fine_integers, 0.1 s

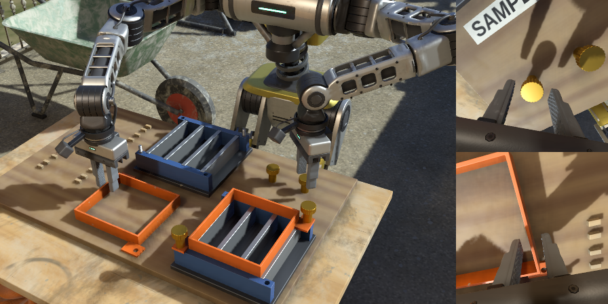R 605 -172 43, 0 0 -100, -3 -100 0, 27. L 400 219 58, 0 0 -100, -73 -68 0, 46. Base. Camera 1321 525 781, -72 -39 -57, -47 88 -1
60492,-17192,4257,31368,-522,-62,2681,39977,21853,5827,28817,-12508,-57,4617,0,0,0

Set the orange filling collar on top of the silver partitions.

60515,-17192,3103,31371,-533,-16,2681,39997,21845,4791,28816,-12502,-16,4617,3,0,0
